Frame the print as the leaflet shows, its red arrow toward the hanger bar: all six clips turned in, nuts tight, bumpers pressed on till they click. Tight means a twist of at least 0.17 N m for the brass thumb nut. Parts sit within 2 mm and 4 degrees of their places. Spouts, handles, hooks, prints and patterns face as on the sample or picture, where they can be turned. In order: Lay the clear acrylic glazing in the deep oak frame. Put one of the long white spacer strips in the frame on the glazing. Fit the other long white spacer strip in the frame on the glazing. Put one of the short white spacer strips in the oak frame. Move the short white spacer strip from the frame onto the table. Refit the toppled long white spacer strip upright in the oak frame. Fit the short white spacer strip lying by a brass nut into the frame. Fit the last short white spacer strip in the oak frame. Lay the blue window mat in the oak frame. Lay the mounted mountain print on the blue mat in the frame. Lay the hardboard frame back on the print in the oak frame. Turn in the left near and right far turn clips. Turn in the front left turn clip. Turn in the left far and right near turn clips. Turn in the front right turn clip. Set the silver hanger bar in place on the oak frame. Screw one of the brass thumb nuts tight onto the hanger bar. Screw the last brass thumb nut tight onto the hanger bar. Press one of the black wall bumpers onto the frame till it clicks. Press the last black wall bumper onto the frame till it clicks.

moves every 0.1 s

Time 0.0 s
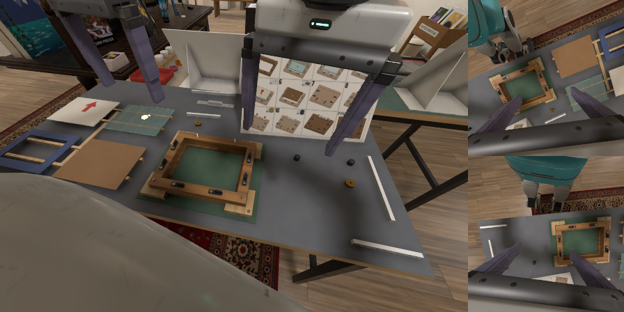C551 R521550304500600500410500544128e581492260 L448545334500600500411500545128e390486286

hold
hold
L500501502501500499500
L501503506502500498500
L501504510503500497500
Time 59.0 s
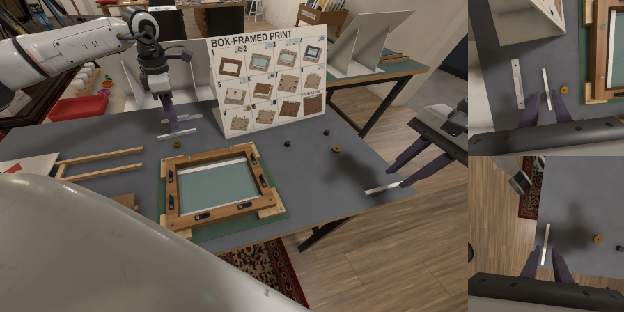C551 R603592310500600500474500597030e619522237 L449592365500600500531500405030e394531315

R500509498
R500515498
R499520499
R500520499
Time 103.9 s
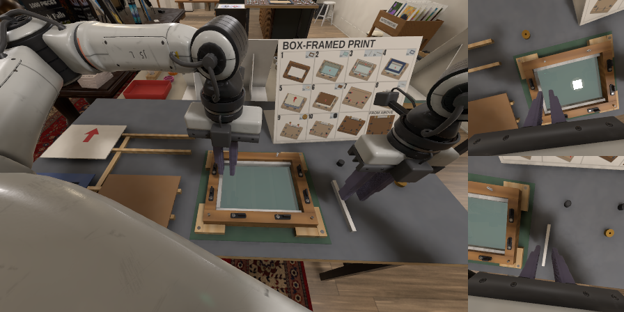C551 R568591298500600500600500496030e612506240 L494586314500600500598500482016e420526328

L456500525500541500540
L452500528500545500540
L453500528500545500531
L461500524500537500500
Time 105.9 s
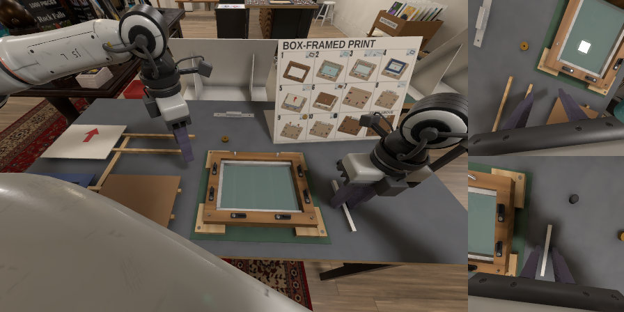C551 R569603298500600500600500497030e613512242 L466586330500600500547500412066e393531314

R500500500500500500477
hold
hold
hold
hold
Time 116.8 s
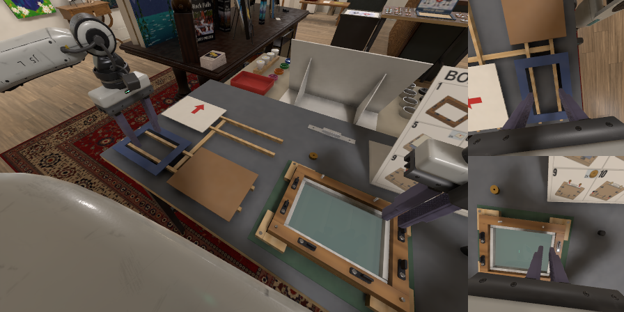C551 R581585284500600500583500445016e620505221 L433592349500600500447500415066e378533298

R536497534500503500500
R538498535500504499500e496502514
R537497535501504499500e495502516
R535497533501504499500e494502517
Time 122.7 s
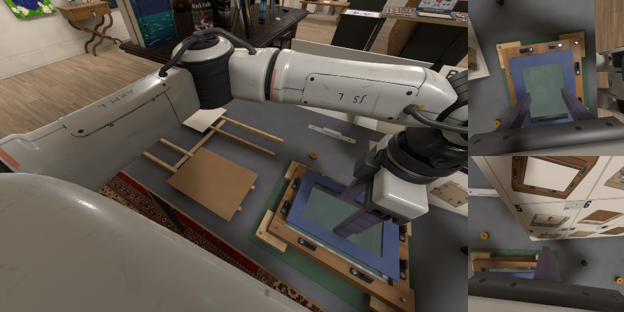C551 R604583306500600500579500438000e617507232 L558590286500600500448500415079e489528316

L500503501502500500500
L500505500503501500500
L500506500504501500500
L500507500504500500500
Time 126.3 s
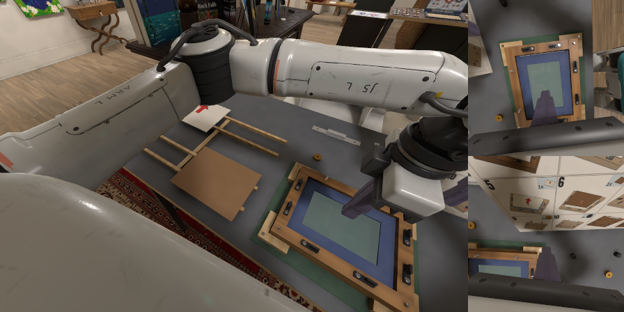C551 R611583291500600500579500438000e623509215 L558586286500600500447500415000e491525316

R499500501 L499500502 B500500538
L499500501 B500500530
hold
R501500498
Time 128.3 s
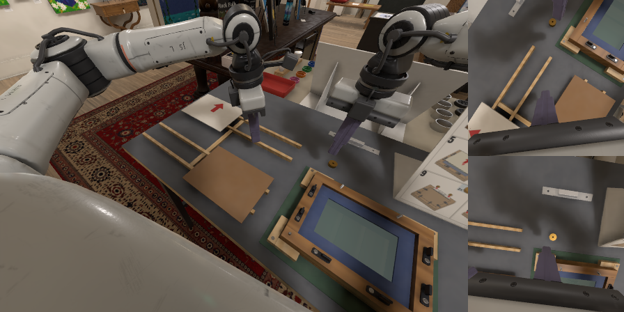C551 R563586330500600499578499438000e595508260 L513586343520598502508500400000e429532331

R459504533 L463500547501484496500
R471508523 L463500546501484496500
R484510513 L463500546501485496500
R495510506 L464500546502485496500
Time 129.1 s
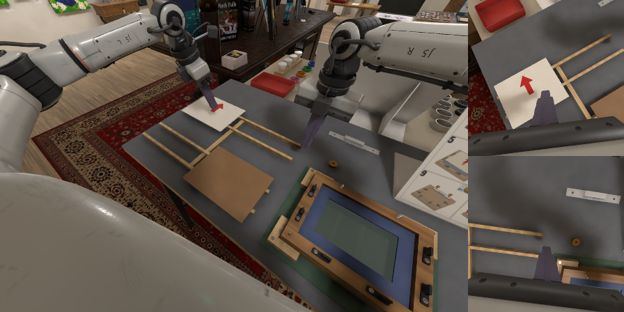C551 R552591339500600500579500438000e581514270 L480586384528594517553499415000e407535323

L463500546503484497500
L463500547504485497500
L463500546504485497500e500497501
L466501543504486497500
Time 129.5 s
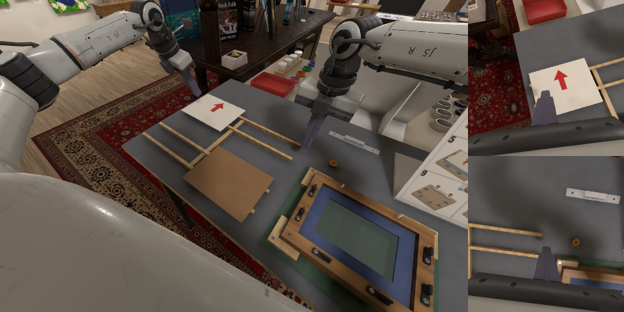C551 R552590339500600500579500438000e581514270 L464586405528592527571499430000e406534323

L471502538504488498500
L481507525502492499500
L491510512501495500500
L498509505501498500500
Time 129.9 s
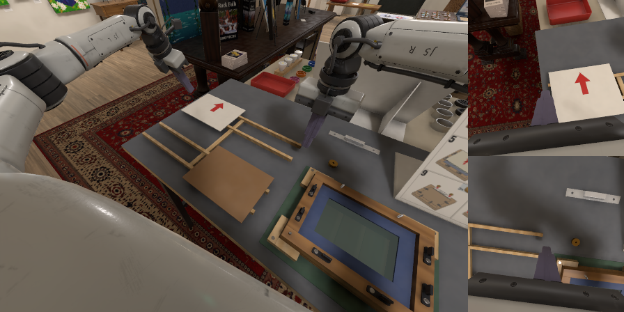C551 R552590339500600500579500438000e581514270 L456589414526591532578499438000e408535324

L500507501
hold
hold
hold
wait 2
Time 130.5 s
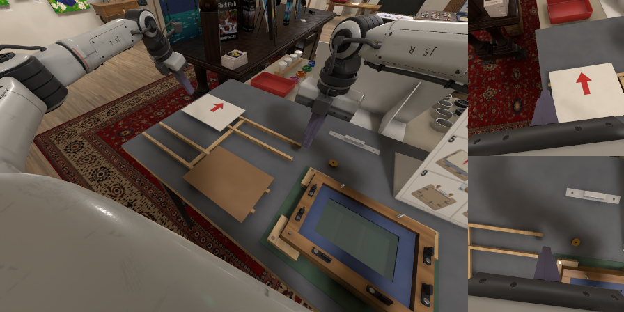C551 R552590339500600500579500438000e581514270 L457591414526591533578500438000e408536324

L500504500
L499508499
L499513498
L499516497
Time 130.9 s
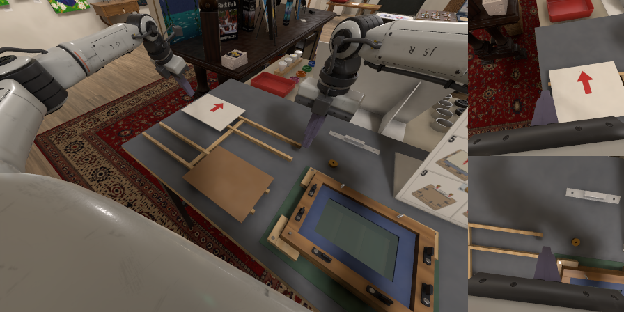C551 R552590339500600500579500438000e581514270 L456594414526591533578500438000e408537324

L499516497
L501514497
L505509496
L510505493499500501500
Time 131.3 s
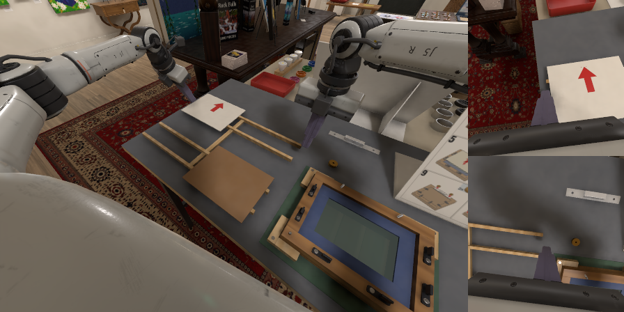C551 R552590339500600500579500438000e581514270 L457600412526591533578500438000e406539323

L518503486496499503500
L527501479493500505500
L531500476492500507500
L533499475491500507500
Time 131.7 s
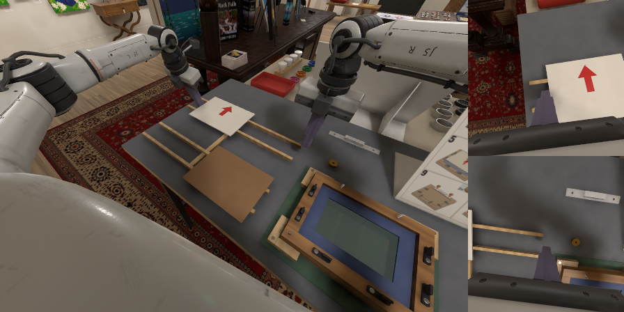C551 R552590339500600500579500438000e581514270 L467600404519595525579500438000e412538325

L534500474490500507500
L533500474490501507500
L533500474491501507500
L533500474491500507500
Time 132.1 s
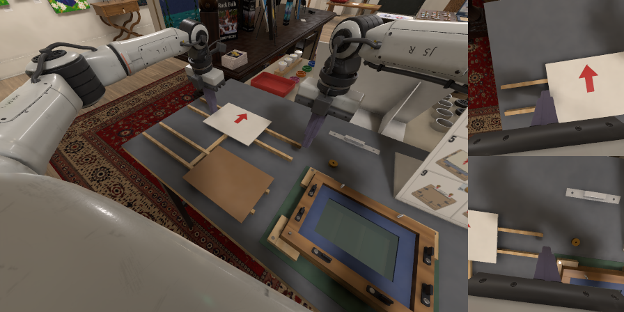C551 R552590339500600500579500438000e581514270 L482600393509599511578500438000e425537330

L533500474492500506500
L532500475493500505500
L528500478495500504500
L526500480497500502500
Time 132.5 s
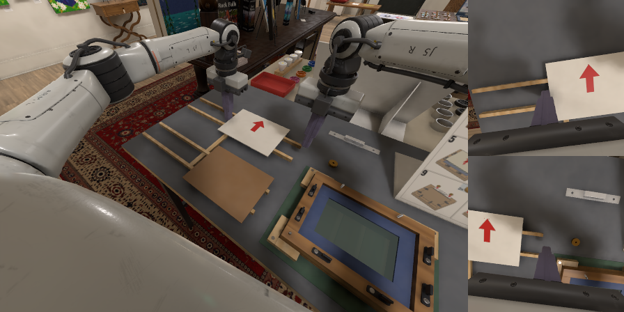C551 R552590339500600500579500438000e581514270 L496600382501600501579500438000e439536332

L523500482
L521500484
L516500488
L510500492
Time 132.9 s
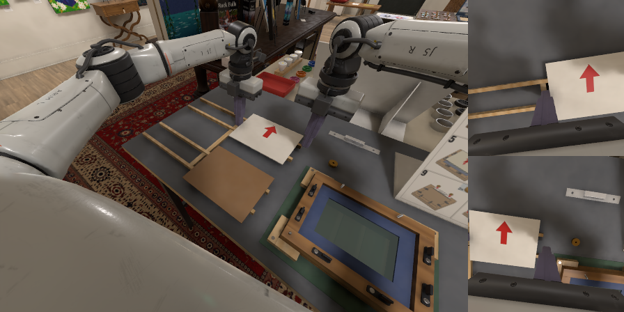C551 R552590339500600500579500438000e581514270 L505600375500600500579500438000e443536332

hold
L501500499
hold
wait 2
R500504500 L500500501
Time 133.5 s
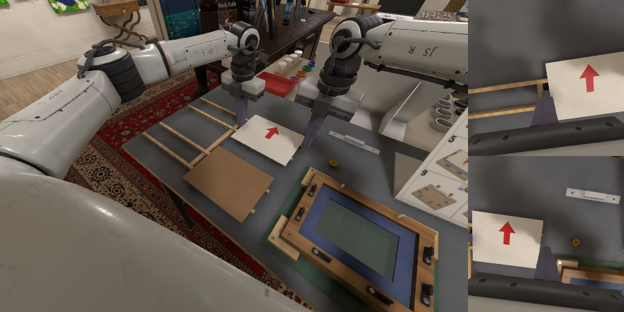C551 R552590339500600500579500438000e581514270 L506600374500600500579500438000e444536332

R499509500
R499514500 L500500501
R498517500500499500500 L500500501
R498516500 L500500501
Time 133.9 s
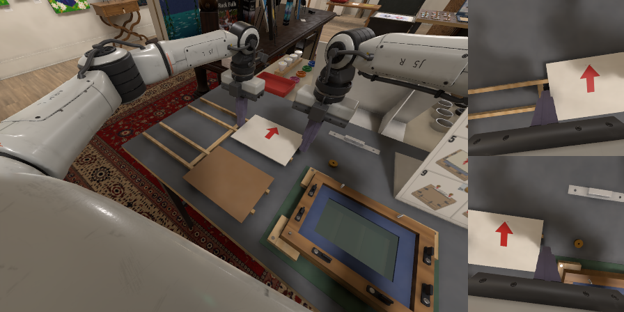C551 R552596339500600500579500438000e581517271 L506600374500600500579500438000e444536332

R499513501
R498509501 L501500500
R497506502 L502500499
R496502503 L502500498
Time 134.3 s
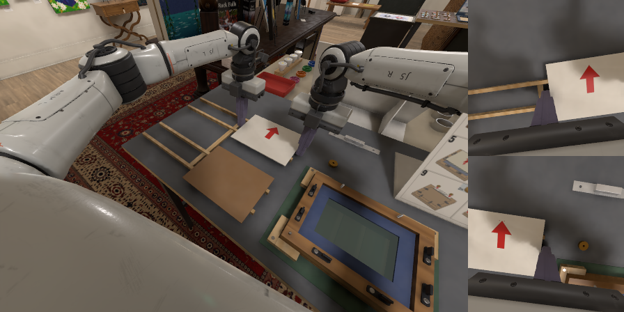C551 R551600339500600500579500439000e580519271 L506600374500600500579500438000e444536332

R496500503 L503500498
R496500503 L503500498
R496500503 L504500497500500500500
hold
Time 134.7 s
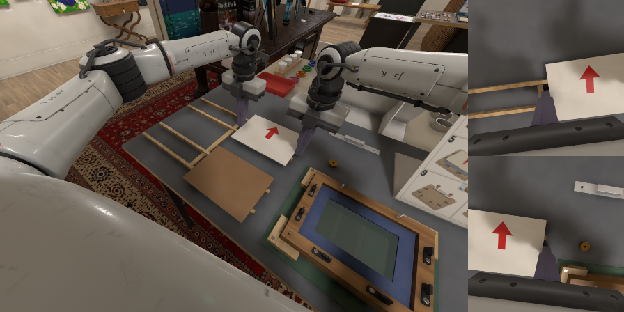C551 R551600340501600499579499439000e579520272 L506600374499600501579501439000e445536332

hold
hold
R496494502 L504494497
R496486502 L504487497
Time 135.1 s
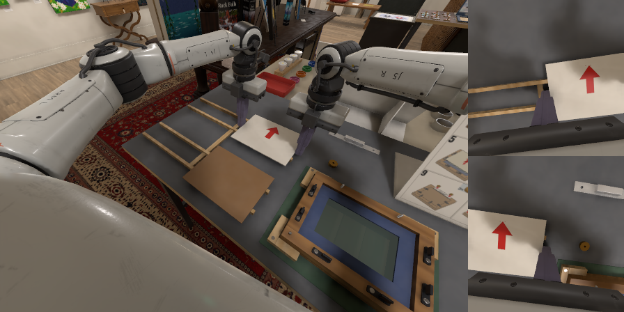C551 R551600340501600499579498439000e578519272 L506600374499600501579501439000e445536332

R496476502 L504477497
R496470501 L504471496
R500472494 L508473489
R505478484e518479486 L513479479
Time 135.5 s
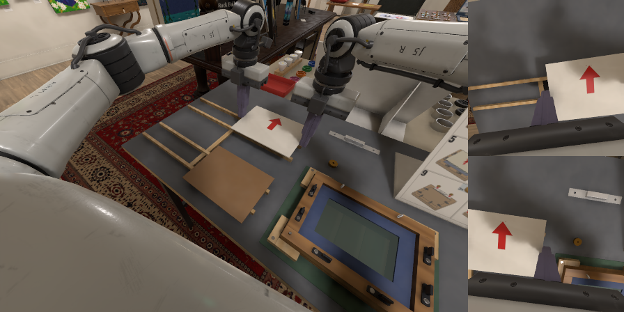C551 R551589338501600499579498439000e580514270 L507589373499600501579501439000e445531332

R511486471 L519487466e500491500
R515493461 L523494456e500496500
R518498456 L526498451e504500500
R518499455 L527499450
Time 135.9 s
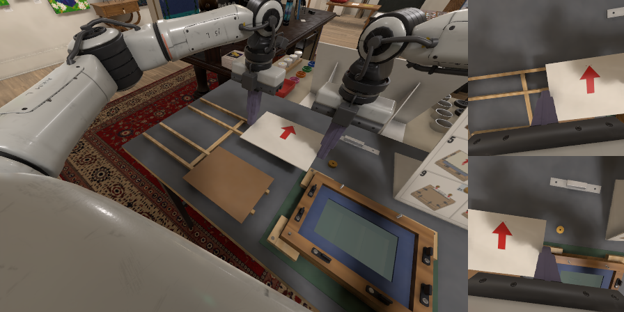C551 R559586322502600500579499439000e595505258 L515586357499600502579502439000e445529332

R518498454 L526499449
R518498454 L526499449
R518498454 L526499449
R519499455 L526499449
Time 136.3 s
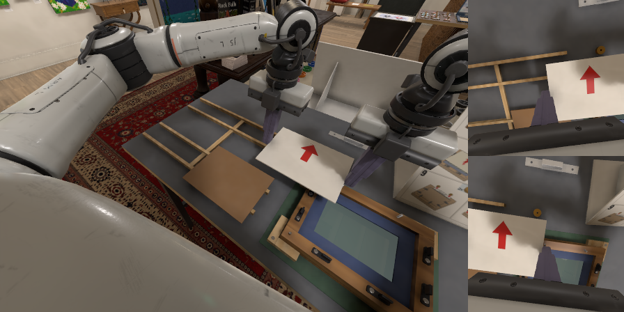C551 R568586301501600500579499439000e609502241 L524586336499600502579502439000e451529331

R519499455 L526499449
R519498455 L527499449
R519498454500501502500 L527499449
R519499455e518508448 L526499449498501498500
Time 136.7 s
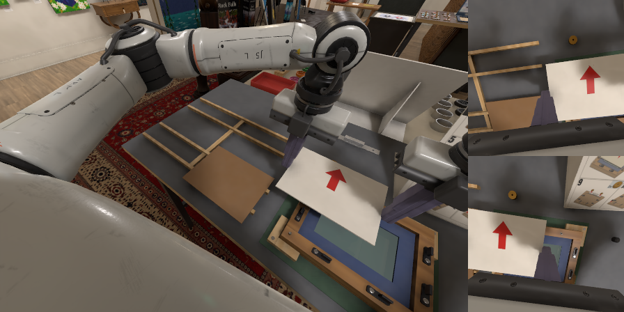C551 R578586281501600500579499438000e620504220 L534586315499600502579502439000e462528329

R518499456 L526499450
R517500458 L524500453
R513504468 L520503462
R507506479 L514506473
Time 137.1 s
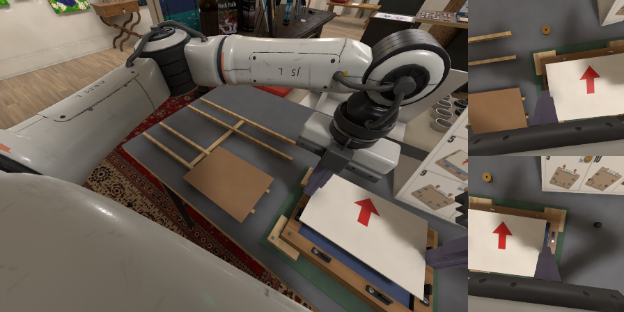C551 R586587263501600500578499438000e625511200 L543586298498600501579502438000e474528325

R502506491 L509507485
R498506499 L506506493
L504503496
hold
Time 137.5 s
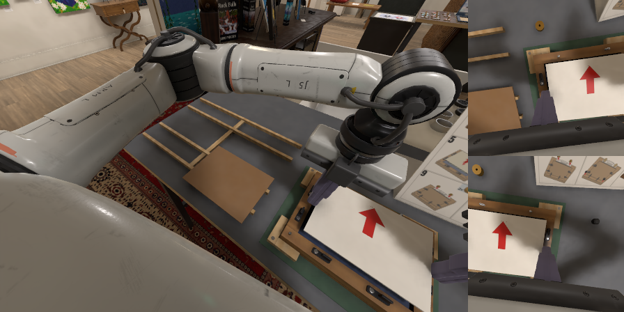C551 R588589260501600499578499438000e626514196 L544589294499600501579502438000e477529324

R497499502
hold
hold
hold
R497500503500500502500 L504501497498500499500
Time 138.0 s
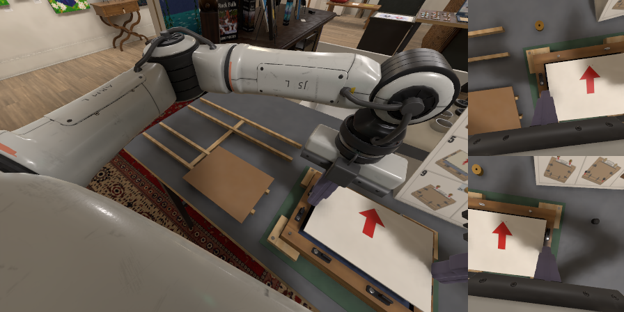C551 R588589260501600499578499438000e626514196 L544589294499600500579501438000e477529324

R497502503499500503500 L504504497497500500500
R496504503497499505500 L503507497495500502500
R496504503496499506500 L502508496494500502500
R496505504497500505500 L503508496495500501500
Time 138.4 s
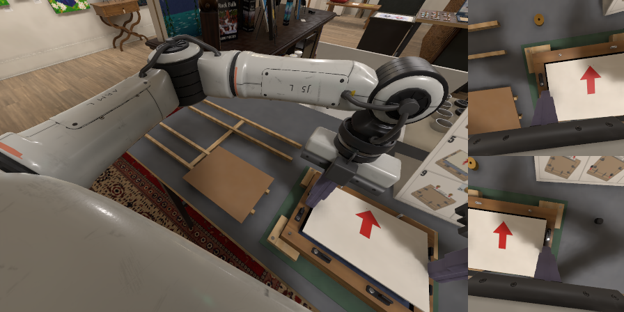C551 R588591260496600493579499439000e626514199 L544592294494600495579502439000e477532324

R496505503498500504500 L503507497496500501500
R496504503 L503505498
R497503505 L504503499
R497503505 L504501499
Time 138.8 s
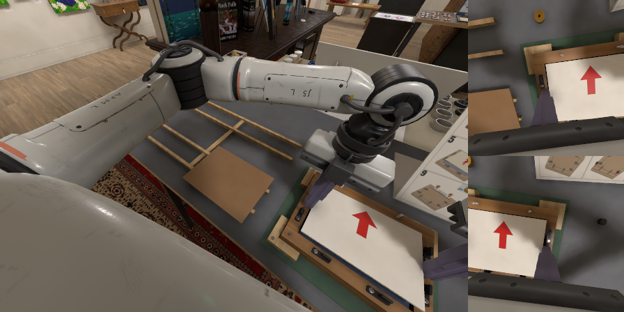C551 R588593261495599491579499439000e626514201 L544594295492599493579502439000e478533323

R496503505 L503500499
R497503504 L503500499
R497503503 L502500499
R499502501 L501500500
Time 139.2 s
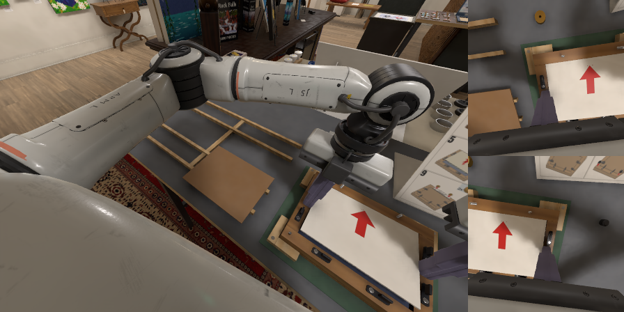C551 R587594261494599491579499439000e626514202 L543594296492599493579502439000e478533324

R501501500 L500500500
R502500499 L499500501
R502500499 L498500502
hold
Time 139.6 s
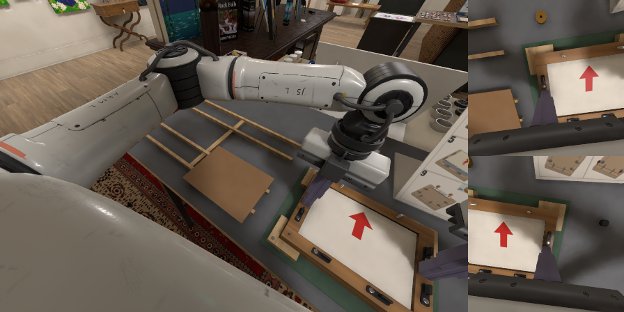C551 R588594261493599492579500439000e626515200 L543594296493599492579500439000e476534324

hold
hold
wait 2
R500493500 L500493500
R498486501 L498485501
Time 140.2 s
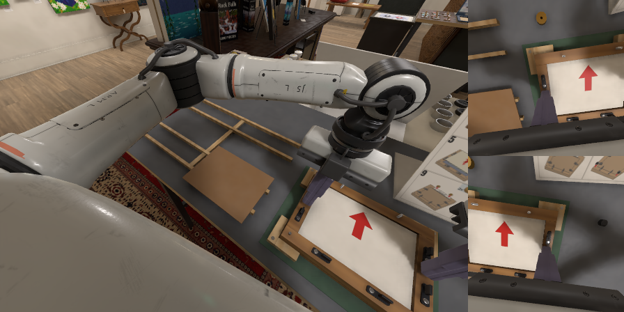C551 R588592261493599492579500439000e626515200 L543592296494599492579500439000e476533324

R490481505e496486508 L490481505
R480481510500500499500 L479481511500500499500
R466488518501500499500 L465488518501500499500
R455495524502500499500 L454496524502500499500
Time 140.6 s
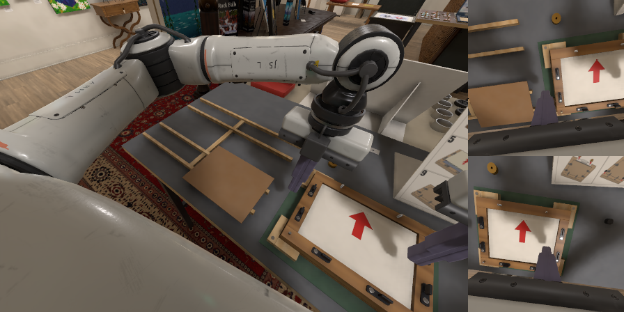C551 R577586267495600493579500438000e624508208 L531586302495600494579500439000e467530328

R451499526502500499500 L450499527501500499500
R450500526502500499500e476479552 L449500527501500499500
R450500526502500499500e471481551 L449501526
R450500527502500499500e467486549 L449500527502500499500
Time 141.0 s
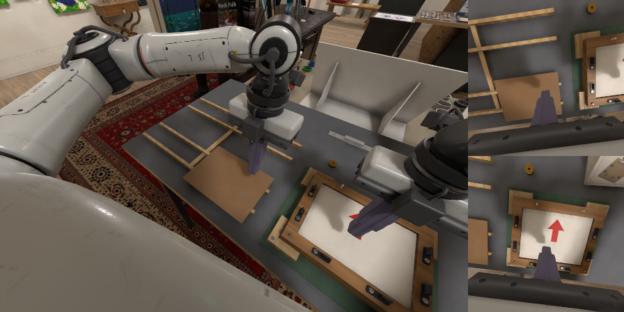C551 R555586279498600495579499439000e613499232 L509586314497600495579499439000e441531332

R449501527502500500500e464490546 L450500527
R449500527502500500500 L450500527501500500500
R450500527502500499500 L449500527502500500500
R451500526502500499500 L450500526502500499500
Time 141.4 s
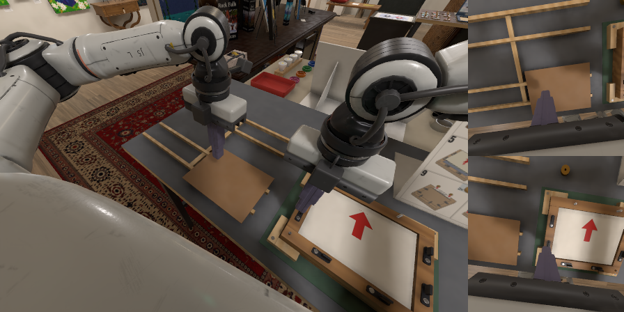C551 R532586290500600497579499439000e595495252 L486586327499600498579500439000e416532327

R456501523503500500500 L455502524
R465504519 L462504520501500500500
R480508512501500500500 L476507513501500500500
R491510505501500500500 L490510506
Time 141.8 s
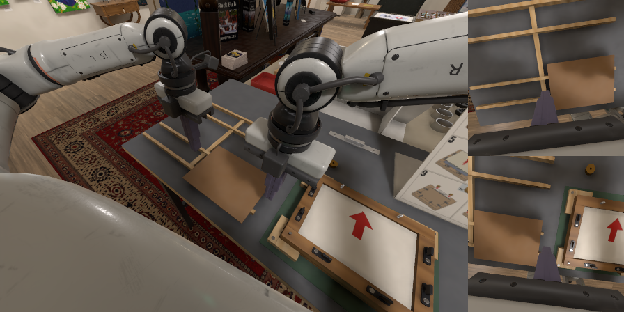C551 R519588297500600499579499439000e582496262 L472588334500600499579499439000e400534319

R498509502 L498509502
R501506500 L500506500
R501503500 L500503500
L500501500
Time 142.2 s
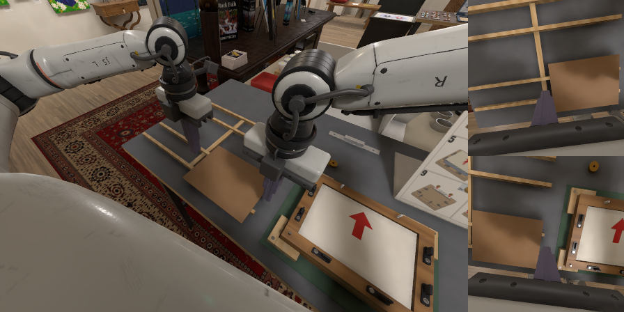C551 R519591298500600500579500439000e581498263 L472591334500600500579500439000e399535319

R500500500
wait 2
R500503500 L500504500
R499508500 L500508500
R498514500 L500513499
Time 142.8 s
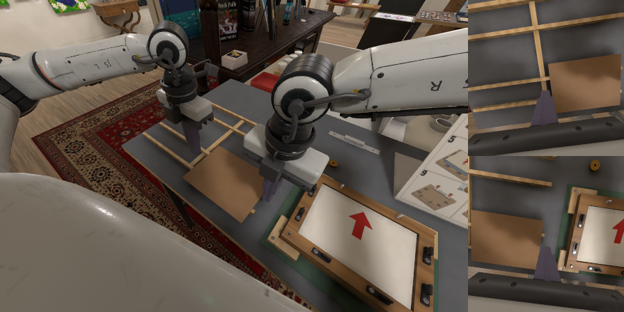C551 R519592298500600500579500439000e581498264 L472592334500600499579500439000e399535319

R498516500 L500517499501500500500
R499516500 L500516499
R499513500 L501513499
R498509502 L502509498
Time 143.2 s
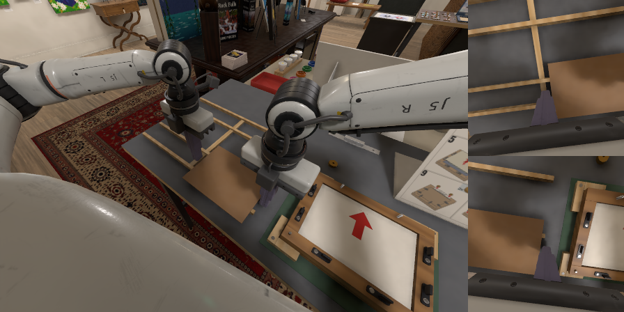C551 R518599297500600500579500439000e579501266 L472599334500600500579500439000e399538318

R497506503 L503506498
R496503503 L504503498
R496501503 L504501497
R496500503 L504500497
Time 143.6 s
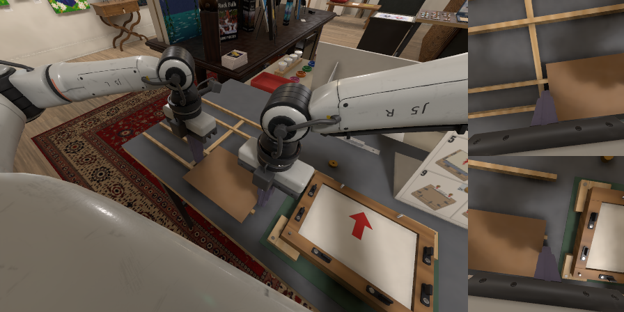C551 R517601299500600500579499438000e578503267 L473601333499600501579501439000e400538319

hold
R496500503 L504500497499501499500
hold
hold
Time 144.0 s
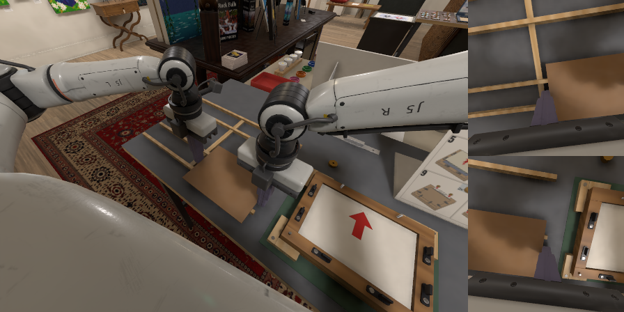C551 R517600299501600499579499438000e577503267 L473601333499600501579502439000e400538319

R496495503 L504495497e501495501
R496488503 L504488497
R496479503 L504479497
R496473503 L504474496
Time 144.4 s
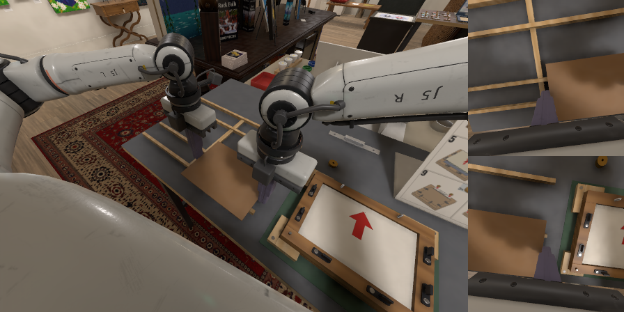C551 R517595298501600499579498438000e578501266 L473594333499600501579502439000e400536319

R498472504501499502500 L505474495499499498500
R501475505501497502500 L507477493499497498500
R507483507502493502500 L510484489499494499500
R512491508501489502500 L512492485499490499500
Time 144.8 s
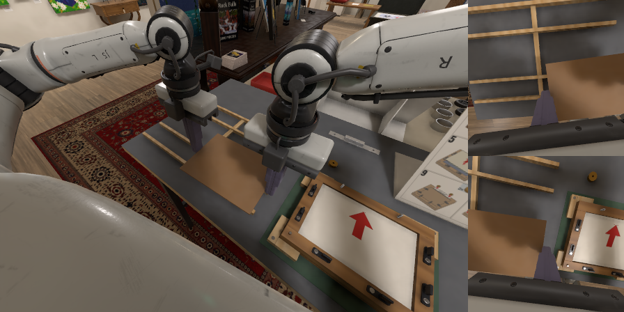C551 R521586300502600499583498445000e581497263 L475586330498600502584502445000e402533321

R515496510501487502500 L514497482499488498500
R516498510502486502500 L515499481499487498500
R516498510502486503500 L516499481499487498500
R515498509501487503500 L515499481499488498500
